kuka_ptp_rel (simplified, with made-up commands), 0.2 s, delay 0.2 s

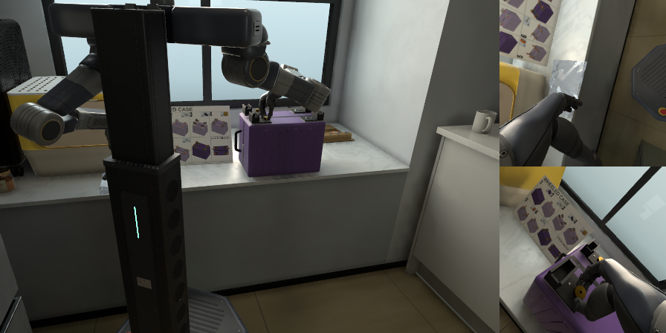R joints 30 70 -74 58 81 -58 -28, 644 -132 962, 0 1 -100, 67 74 1, 20, tips 14 29 124, 24 65 125, 6 64 125, -10 40 65, -21 40 58. L joints -13 -57 17 129 0 -63 -1, 128 306 812, -44 26 -86, -90 -4 44, 96, tips 15 12 123, 21 -106 124, 4 -106 125, -13 -107 122, -28 -104 102. Torso joints 638. Base. Camera -821 -504 1392, 87 26 -41, 30 -95 3

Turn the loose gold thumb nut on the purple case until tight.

R: PTP_REL {A1 -0.29, A2 0.03, A3 -2.15, A4 4.69, A5 -13.29, A6 -1.55, A7 23.40}
R: GRIP(3.5)
R: SET_index({index_x 0.6, index_y -1.6, index_z -0.7})
R: SET_middle({middle_x -0.3, middle_y -1.5, middle_z -0.6})
R: SET_ring({ring_x 0.0, ring_y 0.0, ring_z -1.1})
R: SET_little({little_x -0.4, little_y 0.1, little_z -1.2})
